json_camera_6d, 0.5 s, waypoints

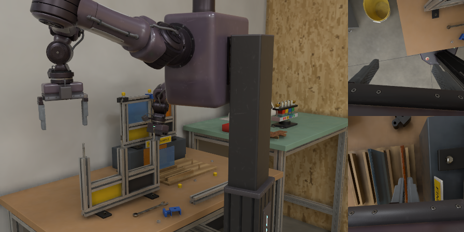R -95 159 1861, -14 99 3, -69 -12 71, 5. L -325 22 1114, 1 98 18, 87 -10 49, 110. Base. Camera 1344, -1 -98 -19
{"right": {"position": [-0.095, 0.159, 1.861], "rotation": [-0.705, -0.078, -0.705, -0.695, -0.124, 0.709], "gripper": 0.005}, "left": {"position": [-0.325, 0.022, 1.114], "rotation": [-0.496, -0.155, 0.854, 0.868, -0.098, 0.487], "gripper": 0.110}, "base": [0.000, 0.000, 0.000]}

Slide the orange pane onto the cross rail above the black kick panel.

{"right": {"position": [-0.096, 0.114, 1.848], "rotation": [-0.699, -0.083, -0.710, -0.701, -0.121, 0.703], "gripper": 0.000}, "left": {"position": [-0.325, 0.022, 1.113], "rotation": [-0.486, -0.159, 0.859, 0.874, -0.097, 0.477], "gripper": 0.110}, "base": [0.000, 0.000, 0.000]}
